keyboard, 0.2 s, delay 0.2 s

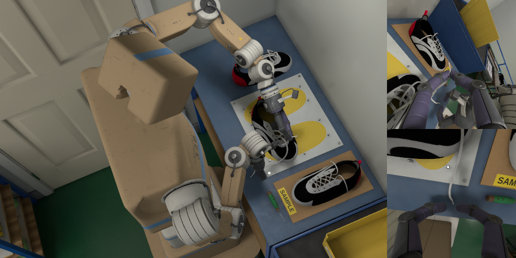R 22 1617 569, 0 100 0, 47 0 -88, 17, tips 0 -17 130, 0 16 131. L 138 1465 625, 35 50 -79, -29 -75 -60, 0, tips 0 3 146, 0 -7 148. Base. Camera 1660, -11 90 41, 99 12 0

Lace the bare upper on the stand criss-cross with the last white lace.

R> x1 L> a8 r4 w33
